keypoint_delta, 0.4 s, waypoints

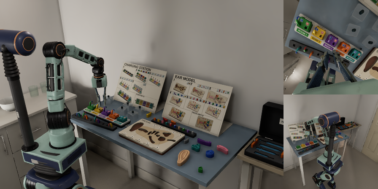R -307 810 1758, 1 100 -1, 100 -1 7, 18. Base. Camera 935, -2 40 92, 100 5 0

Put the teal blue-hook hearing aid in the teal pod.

R441501510515500474485500530 B500500500
